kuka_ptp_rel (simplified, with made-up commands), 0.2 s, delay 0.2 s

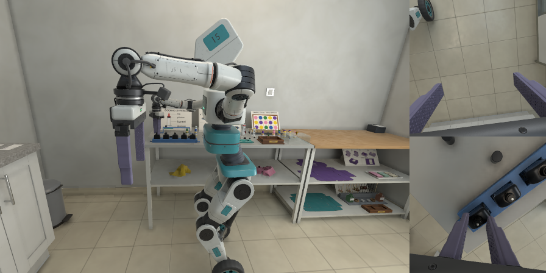R joints 61 60 -52 95 -103 103 165, 468 -380 76, 0 0 -100, -68 73 0, 32. L joints -12 115 11 72 114 -95 -12, 386 600 244, 0 0 -100, 0 100 0, 128. Torso joints 318. Base. Camera 254 1079 469, -11 -96 -28, -99 10 4

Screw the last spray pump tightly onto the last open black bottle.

R: PTP_REL {A1 1.75, A2 1.97, A3 0.78, A4 -1.09, A5 1.38, A6 1.64, A7 -10.17}
L: PTP_REL {A1 0.12, A2 0.04, A3 -0.01, A4 0.15, A5 -0.01, A6 -0.04, A7 0.14}
